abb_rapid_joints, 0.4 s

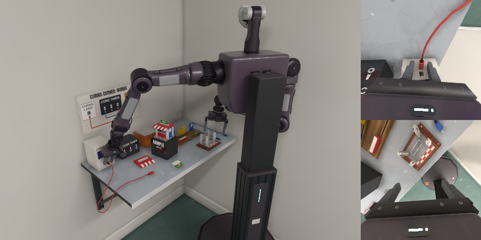R joints -8 1 -51 114 -6 -101 69, 268 84 151, 2 13 -99, -21 -97 -14, 110. L joints 46 92 -117 71 -2 1 -64, 237 741 49, 28 33 -90, -53 83 14, 34. Torso joints 864. Base. Camera -1025 611 828, 89 -21 -40, -24 -97 -1
T_ROB_R: MoveAbsJ [-7.8,1.5,-51.0,114.2,-6.4,-101.2,68.7], vmax, fine, tool0;
T_ROB_R: g_MoveTo 110.0;
T_ROB_L: MoveAbsJ [46.3,91.8,-116.6,71.2,-2.2,0.9,-63.8], vmax, fine, tool0;
T_ROB_L: g_MoveTo 33.8;
Set_torso [863.8];
Set_base [0.0,0.0,0.0];

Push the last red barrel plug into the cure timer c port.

T_ROB_R: MoveAbsJ [-7.8,1.5,-51.1,114.2,-6.4,-101.2,68.8], vmax, fine, tool0;
T_ROB_L: MoveAbsJ [47.0,94.9,-115.0,74.2,-3.9,0.5,-65.7], vmax, fine, tool0;
